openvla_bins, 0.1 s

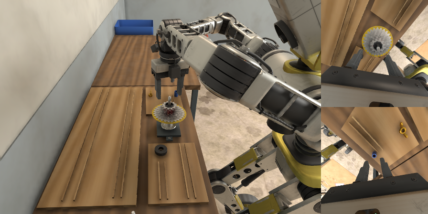R 75 -122 988, -1 83 56, -89 -27 38, 32. L 29 -47 737, -1 82 57, 94 -19 30, 65. Base. Camera 554, 1 -82 -57

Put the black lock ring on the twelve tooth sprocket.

128 128 128 128 128 128 75 127 131 123 128 116 119 152 128 128 128
